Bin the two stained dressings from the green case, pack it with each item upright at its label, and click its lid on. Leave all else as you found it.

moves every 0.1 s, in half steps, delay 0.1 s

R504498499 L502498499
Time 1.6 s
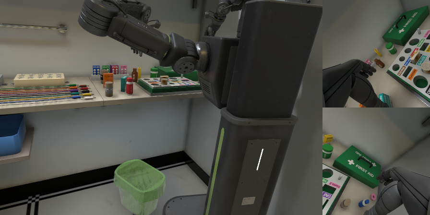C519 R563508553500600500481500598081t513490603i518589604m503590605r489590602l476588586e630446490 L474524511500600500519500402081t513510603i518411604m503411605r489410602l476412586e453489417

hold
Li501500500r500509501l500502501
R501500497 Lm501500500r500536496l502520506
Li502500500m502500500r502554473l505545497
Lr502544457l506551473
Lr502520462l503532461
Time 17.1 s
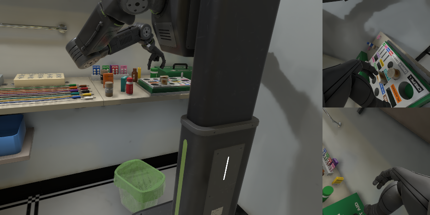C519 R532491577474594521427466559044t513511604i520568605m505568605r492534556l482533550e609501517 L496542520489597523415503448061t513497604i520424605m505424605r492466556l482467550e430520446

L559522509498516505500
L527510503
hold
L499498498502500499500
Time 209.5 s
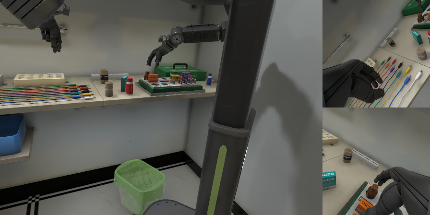C519 R487541529470595487447495585063t512502605i520577606m506577605r492534556l482533550e588486503 L402520452500600500522500403009t513472604i520450605m505450605r492466555l482467550e437486362

R408494411498492507500e432564473
R408494411497492508500
R410494410497492508500
R410494410498490507500
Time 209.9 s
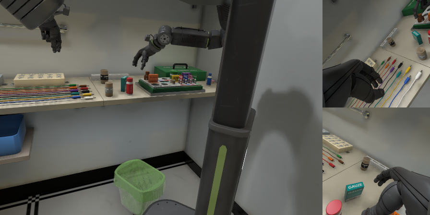C519 R471540513468593485443494582063t513502605i520577606m506577605r492534556l482533550e576497498 L402520452500600500522500403009t513472604i520450605m505450605r492466555l482467550e437486362

R410494410498490507500
R408494411498492507500
R411498414500492504500
R421516423503492492500e409528464
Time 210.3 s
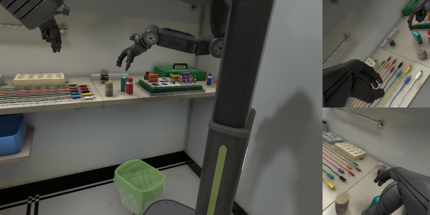C519 R454539497465592482439492579063t513502605i520577606m506577605r492534556l482533550e562507489 L402520452500600500522500403009t513472604i520450605m505450605r492466555l482467550e437486362

R436536439507492478500
R458546463510492470500
R478544481510494470500
R493528492507496478500
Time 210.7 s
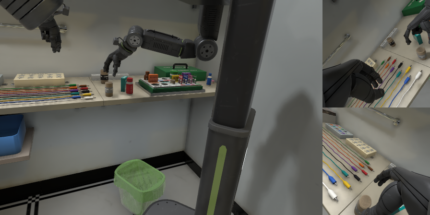C519 R443546487478596485435497576063t513502605i520577606m506577605r492534556l482533550e546511483 L402520452500600500522500403009t513472604i520450605m505450605r492466555l482467550e437486362

R501512497
hold
hold
hold
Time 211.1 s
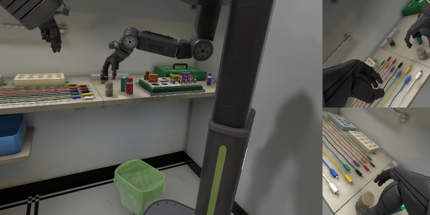C519 R443549486485598487434500575063t513502605i520577606m506577605r492534556l482533550e541511483 L402520452500600500522500403009t513472604i520450605m505450605r492466555l482467550e437486362

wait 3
R503500501
hold
hold
R501520502t500504500i500496500m500494500
R499538503499502503500t500510500i500490500m500489500
R499552503t500510500i500489500m500488500
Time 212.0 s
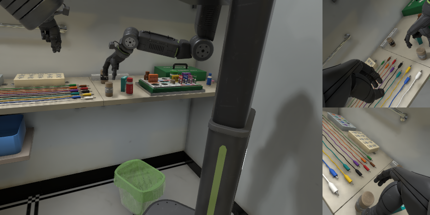C519 R443549487485598487434500575061t513502605i520576606m506576605r492534556l482533550e541511483 L402520452500600500522500403009t513472604i520450605m505450605r492466555l482467550e437486362

R500552500t500510500i500489500m500488500
R502536499t500510500i500495500m500495500
Rt500503500i500494500m500496500
Rt500503500
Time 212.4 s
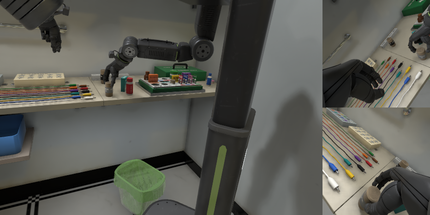C519 R443558487484598486435500576035t513515605i520563606m506561605r492534556l482533550e541511481 L402520452500600500522500403009t513472604i520450605m505450605r492466555l482467550e437486362

Rt500502499m500498499
Rt500508498i499496499m500495499r500500498l500500499
Rt501512497i499493498m499493498l500500498
Rr500500497
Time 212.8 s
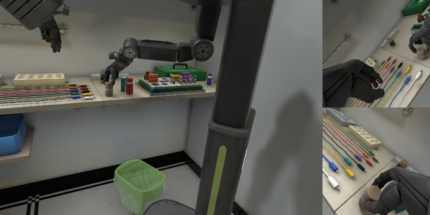C519 R443559487484598486435500576028t513519604i520559606m506559605r492534555l482533550e541511481 L402520452500600500522500403009t513472604i520450605m505450605r492466555l482467550e437486362

Rt501506499m500496499l501500498
Rt500502500i500499500m500499500r500500498l501500498
Rt500500501m500500501r500500498l500500498
Rt500499501r500500498l500500498
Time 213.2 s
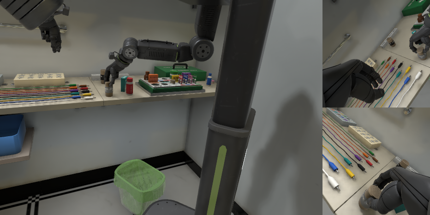C519 R443559487484598486435500576018t513524603i519555604m505555604r492534552l483533547e541511481 L402520452500600500522500403009t513472604i520450605m505450605r492466555l482467550e437486362

Rr499501498
Rm500499500r499501500l500500501
R502494499r500500501
R502472499501500504500t499500500i500500501r500500502l500500502
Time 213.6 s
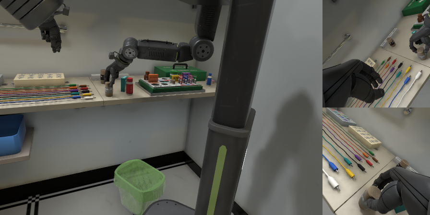C519 R443559487484598486435500576020t513522604i519555605m505555605r491535551l482533546e541511481 L402520452500600500522500403009t513472604i520450605m505450605r492466555l482467550e437486362

R503444501504500509500
R507412502506500517500r500500502l500500501e524496512
R515390505507500523500i500499500l500500501
R538390515507500523500
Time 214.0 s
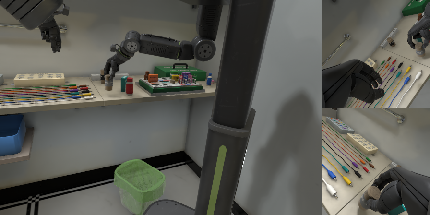C519 R443548487477597489435494576021t512522604i519556606m505555605r492534553l482533548e544511482 L402520452500600500522500403009t513472604i520450605m505450605r492466555l482467550e437486362

R563406530506500521500
R586440544506500515500l500500501
R602474553504500509500e612462545
R610500558r500499501
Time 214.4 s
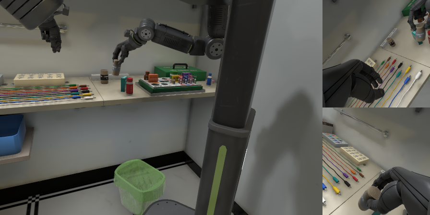C519 R454533493466594492436483575021t512522604i520555606m505555605r492534554l482533549e556509486 L402520452500600500522500403009t513472604i520450605m505450605r492466555l482467550e437486362

R613512560501500502500
R613518560
R613518560
R613518560e599414529
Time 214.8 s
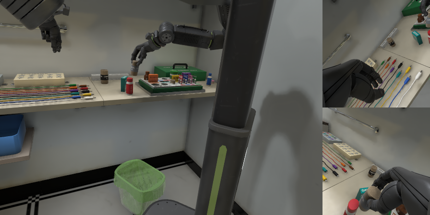C519 R473535504465593492436482575021t512522604i519555606m505555605r492534554l482533549e577499494 L402520452500600500522500403009t513472604i520450605m505450605r492466555l482467550e437486362

R612518558e590410521
R610520558501500497500e579410515
R609524557500500494500e564416512
R599530552496500484500e543422528
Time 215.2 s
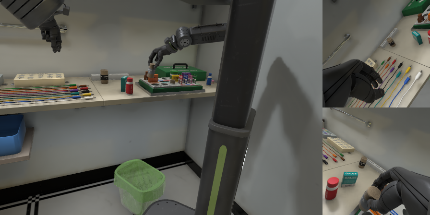C519 R493539515465593492436483575021t512522604i519555606m505555605r492533554l482533549e594483498 L402520452500600500522500403009t513472604i520450605m505450605r492466555l482467550e437486362

R584536545493500475500e517432549
R553536531491500471500e492454559
R528534517492502473500e478476555
R509522507495502482500
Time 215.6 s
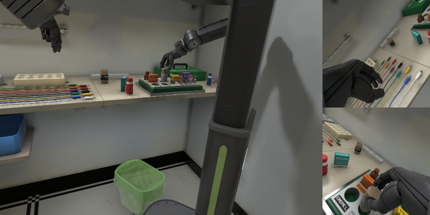C519 R507545523478597487434495575021t512522604i519555606m505555605r492533554l482533549e599470505 L402520452500600500522500403009t513472604i520450605m505450605r492466555l482467550e437486362

hold
hold
hold
hold
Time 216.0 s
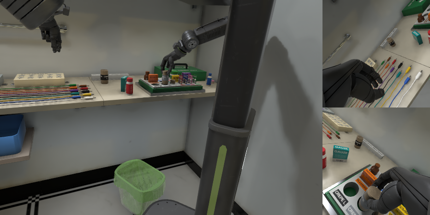C519 R507547523484598486435500576021t512522604i519555606m505555605r492533554l482533549e597469510 L402520452500600500522500403009t513472604i520450605m505450605r492466555l482467550e437486362

hold
hold
R501498497
R500498496
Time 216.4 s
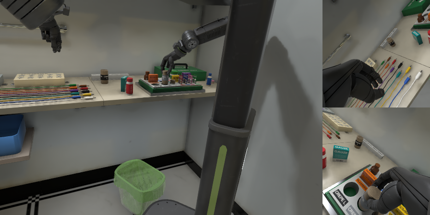C519 R507547523484598486435500576021t512522604i519555606m505555605r492533554l482533549e597469510 L402520452500600500522500403009t513472604i520450605m505450605r492466555l482467550e437486362

hold
hold
hold
hold
R501498497504500500500
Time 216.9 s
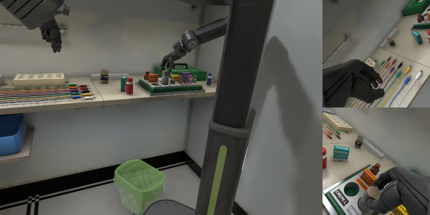C519 R507547523484598486435500576021t512522604i519555606m505555605r492533554l482533549e597469510 L402520452500600500522500403009t513472604i520450605m505450605r492466555l482467550e437486362

R500500496509500501500
R500500494511500502500
R500500494513500501500
R502500495513500501500
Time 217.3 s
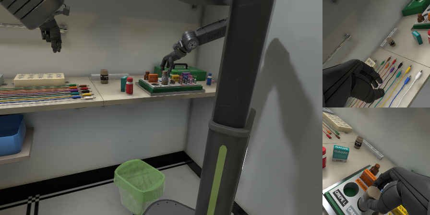C519 R507547523483598490435496576021t512522604i519555606m505555605r492533554l482533549e597471507 L402520452500600500522500403009t513472604i520450605m505450605r492466555l482467550e437486362

R502500495513500501500
hold
R501502497
R501504497
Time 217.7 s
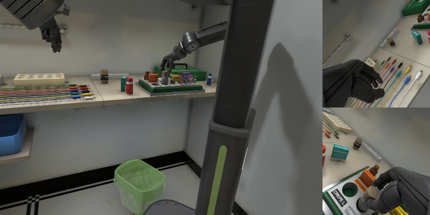C519 R507547522482598497435490575021t512522604i519555606m505555605r492533554l482533549e599474502 L402520452500600500522500403009t513472604i520450605m505450605r492466555l482467550e437486362

R501508497
R501510497
R502512499
R502512499
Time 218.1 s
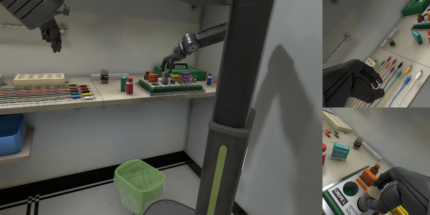C519 R507549522482598498435490575021t512522604i519555606m505555605r492533554l482533549e598475501 L402520452500600500522500403009t513472604i520450605m505450605r492466555l482467550e437486362

R502512499
R501512497
R501512497
R501512497
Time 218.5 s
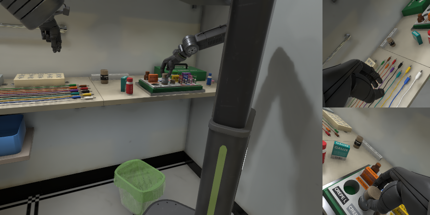C519 R507551522482598498435490575021t512522604i519555605m505555605r492533554l482533549e598477500 L402520452500600500522500403009t513472604i520450605m505450605r492466555l482467550e437486362

R502512499
R500512500
R500512500
R501512497
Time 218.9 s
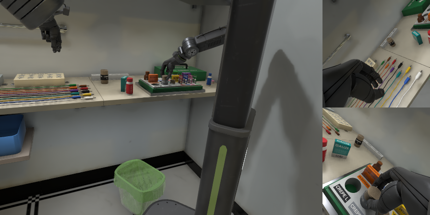C519 R507554522482598498435490575021t512522604i519555605m505555605r492533554l482533549e597478499 L402520452500600500522500403009t513472604i520450605m505450605r492466555l482467550e437486362

R501512497
R501510497
R502510499
R502512499
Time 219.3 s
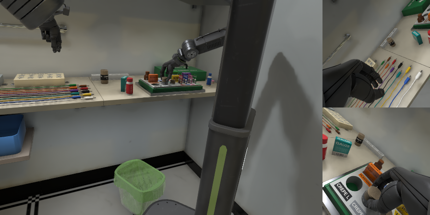C519 R507556522482598498435490575021t512522604i519555605m505555605r492533554l482533549e597480498 L402520452500600500522500403009t513472604i520450605m505450605r492466555l482467550e437486362

R501512497
hold
hold
R502500499
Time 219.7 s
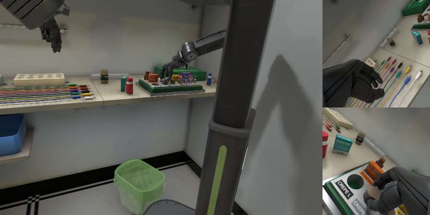C519 R507558522482598498435490575021t512522604i519555605m505555605r492533554l482533549e596481497 L402520452500600500522500403009t513472604i520450605m505450605r492466555l482467550e437486362

hold
hold
hold
Rt501500500
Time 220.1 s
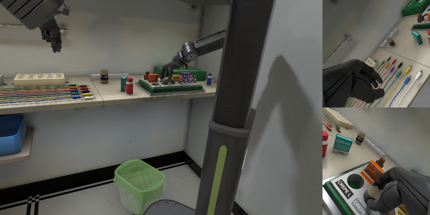C519 R507558522482598498435490575021t512522604i519555605m505555605r492533554l482533549e596481497 L402520452500600500522500403009t513472604i520450605m505450605r492466555l482467550e437486362

R501496497t500496500i501504500m500504501
Rt500489500i501512500m500512501r500500501l501500501
Rt500485500i500517500m500517500
R502498499t500487500i500514500m500514500
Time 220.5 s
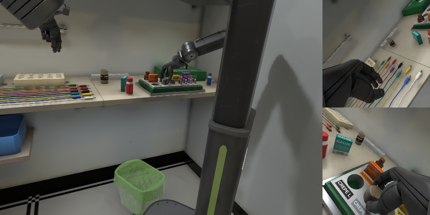C519 R507558522482598498435490575035t512516604i520563606m505562606r492533555l482533549e596481497 L402520452500600500522500403009t513472604i520450605m505450605r492466555l482467550e437486362

hold
hold
R502496499
R501476497
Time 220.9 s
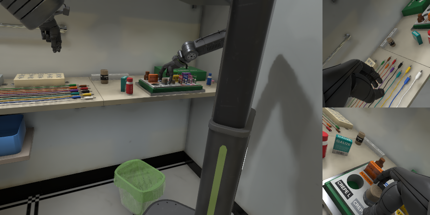C519 R507558522482598498435490575055t512505604i520573606m505573606r492534555l482533550e596481498 L402520452500600500522500403009t513472604i520450605m505450605r492466555l482467550e437486362

R496454495
R471442481497500499500e495482532
R442446466494498500500e473504536
R417460452491498499500e452536527
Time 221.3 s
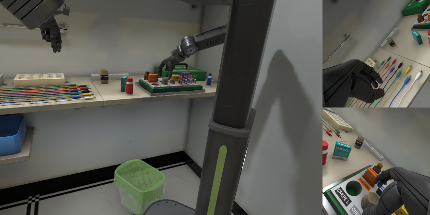C519 R504550521483598497435491575056t512505604i520573606m505573606r492534555l482533550e597478500 L402520452500600500522500403009t513472604i520450605m505450605r492466555l482467550e437486362

R406474444491498499500e435560510
R400482440493500498500e424574497
R399484438494500500500
R399484438494498500500
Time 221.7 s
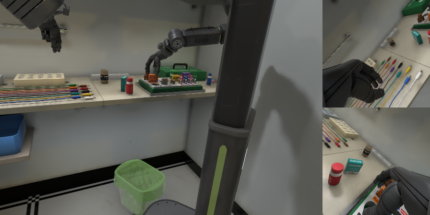C519 R488546511484598492435495576056t512505604i520573606m505573606r492534555l482533550e587487503 L402520452500600500522500403009t513472604i520450605m505450605r492466555l482467550e437486362

R400484440491498499500
R406486444
R419488452494498500500
R449490468
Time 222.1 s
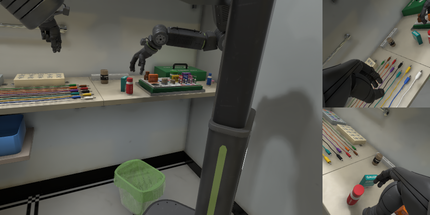C519 R470544500484598488434499575056t512505604i520573606m505573606r492534555l482533550e570500498 L402520452500600500522500403009t513472604i520450605m505450605r492466555l482467550e437486362

hold
R496498495498500501500
hold
hold
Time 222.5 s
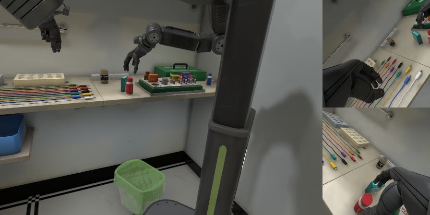C519 R465543497484598487434500575056t512505604i520573606m505573606r492534555l482533550e564504496 L402520452500600500522500403009t513472604i520450605m505450605r492466555l482467550e437486362

hold
hold
hold
R504500500
hold
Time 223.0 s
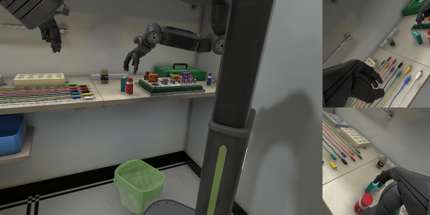C519 R465543497484598486434500575056t512505604i520573606m505573606r492534555l482533550e564504496 L402520452500600500522500403009t513472604i520450605m505450605r492466555l482467550e437486362

hold
hold
hold
R498520501t500506500i500495500m500494500
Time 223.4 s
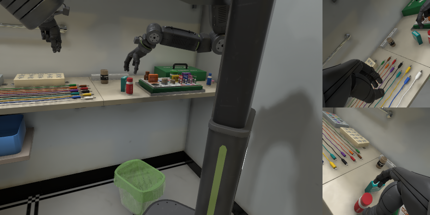C519 R466543498484598486434500575056t512505604i520573606m505573606r492534555l482533550e564503496 L402520452500600500522500403009t513472604i520450605m505450605r492466555l482467550e437486362

R496540501500502500500t500512500i500490500m500489500
R496554501t500512500i500489500m500488500
R498552501t500511500i500488500m500487500e493506492
R499536498t500510500i500487500m500489500
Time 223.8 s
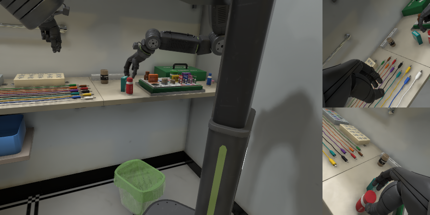C519 R465550498484598486434500575034t512516605i520563606m505562606r492534555l482533550e563504494 L402520452500600500522500403009t513472604i520450605m505450605r492466555l482467550e437486362

R502518499t500509500i500494500m500494500
Rt500499499m500498499
Rt501504499i499498499m500497499r500500499
Rt501509497i499495498m500495497r500500498l500500498
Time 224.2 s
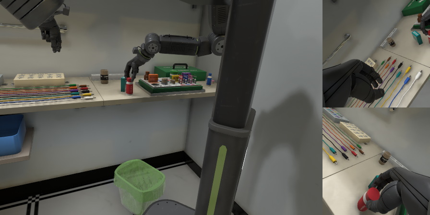C519 R465553498484598486434500576025t512519605i520556606m505556606r492534555l482533550e563505494 L402520452500600500522500403009t513472604i520450605m505450605r492466555l482467550e437486362

Rt501512497i499495498m500494498r500500497
Rl500500498
Rt501512498i499494499r500500498l500500498
Rm500493498r500500498
Rr500500498l501500498
hold
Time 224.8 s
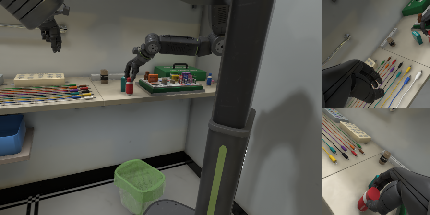C519 R465553498484598486434500575023t513520604i520556606m505555605r492533551l482533546e563505494 L402520452500600500522500403009t513472604i520450605m505450605r492466555l482467550e437486362

R502496499r500500498l500500498
R502472499502500506500
R504442500504500509500
R512410510506500517500t500512497m500494498r500501498l500501498
R525394525507500519500
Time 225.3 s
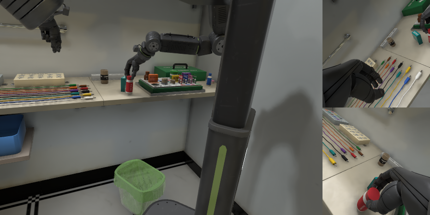C519 R465549498482598487434498575023t513520605i520555606m505555605r492533549l482533545e564504494 L402520452500600500522500403009t513472604i520450605m505450605r492466555l482467550e437486362

R545402549507500519500e562450549
R561422571505500513500
R572450588504500509500r499501499l500501500
R578472597
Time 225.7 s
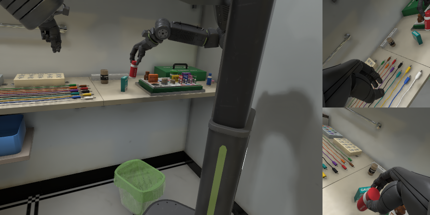C519 R471532506472596491435488575023t512520604i520555606m505555605r492534548l482534543e575496501 L402520452500600500522500403009t513472604i520450605m505450605r492466555l482467550e437486362

R579484600501500502500
R580488602
R580488602e556394541
R579488600e548398531
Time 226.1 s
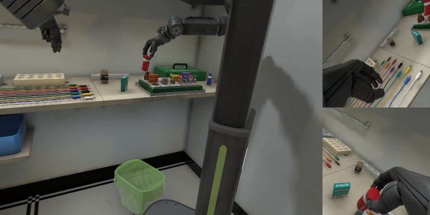C519 R485528524470595491435486575023t512520604i520555606m505555605r491535547l482535543e588479511 L402520452500600500522500403009t513472604i520450605m505450605r492466555l482467550e437486362

R579492600e538408522
R579500600500500496500e529432508
R573524594498500490500e512460508
R564548583495502482500e493484516
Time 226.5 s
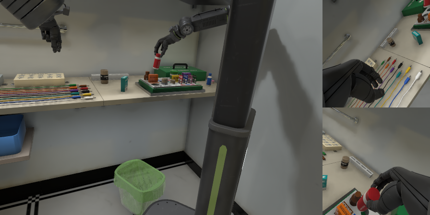C519 R498527542470595491435487575023t512520604i520555606m505555605r491535547l482535543e596462515 L402520452500600500522500403009t513472604i520450605m505450605r492466555l482467550e437486362

R543570556494502479500e474502527
R523574532494502479500
R509552512496500484500
R505524502
